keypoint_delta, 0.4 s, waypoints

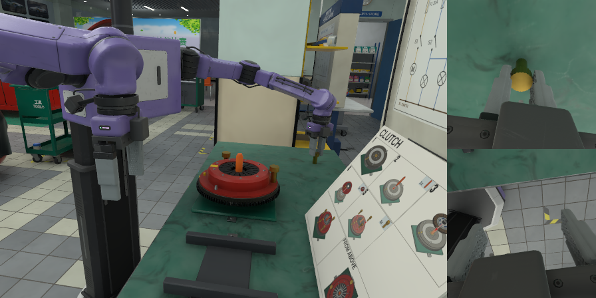R -171 215 471, 2 100 0, -10 0 -99, 94. L 391 351 1097, 0 100 0, -95 0 -31, 26. Base. Camera 401, 1 30 95, 100 -4 0

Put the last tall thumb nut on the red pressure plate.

R500500500 L470399471526499502473499493 B500500500
